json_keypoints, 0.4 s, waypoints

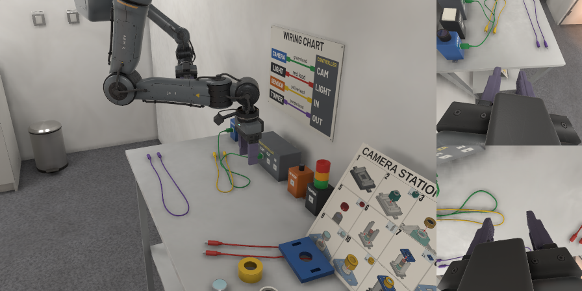R 292 -382 139, 5 0 -100, -12 -99 -1, 60. L 334 217 182, -25 -78 -57, -95 31 0, 30. Base. Camera -268 -1335 685, 39 82 -42, 90 -44 -1
{"right": {"points": [286.7, -381.7, 258.6, 297.0, -341.9, 139.0, 287.5, -421.2, 138.4]}, "left": {"points": [364.8, 310.5, 250.5, 310.6, 224.4, 182.3, 357.9, 208.8, 182.5]}, "base": [0.0, 0.0, 0.000]}

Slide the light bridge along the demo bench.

{"right": {"points": [264.8, -545.8, 266.6, 270.5, -506.4, 146.6, 259.7, -585.5, 146.6]}, "left": {"points": [364.8, 310.1, 250.4, 310.5, 224.0, 182.2, 357.9, 208.4, 182.4]}}
